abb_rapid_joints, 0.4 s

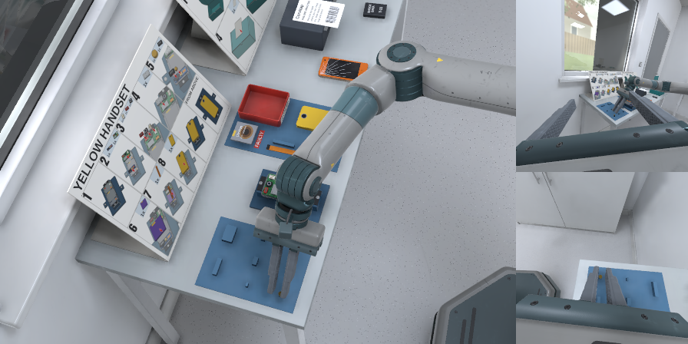R joints 77 16 -79 88 -94 63 -15, 647 128 48, 6 58 -81, 99 -11 0, 17. L joints 4 45 52 119 -68 79 -11, 472 464 287, 72 -69 -7, -65 -71 27, 128. Torso joints 597. Base. Camera 444 546 1407, 20 -43 -88, -96 -26 -10
T_ROB_R: MoveAbsJ [77.4,16.0,-78.6,87.9,-93.5,62.6,-15.2], vmax, fine, tool0;
T_ROB_R: g_MoveTo 16.6;
T_ROB_L: MoveAbsJ [4.0,45.1,51.9,118.6,-68.4,79.3,-11.3], vmax, fine, tool0;
T_ROB_L: g_MoveTo 128.0;
Set_torso [597.3];
Set_base [0.0,0.0,0.0];

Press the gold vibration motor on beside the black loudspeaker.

T_ROB_R: MoveAbsJ [76.8,15.6,-78.4,86.5,-91.9,62.8,-20.0], vmax, fine, tool0;
Set_base [0.2,-0.2,0.0];
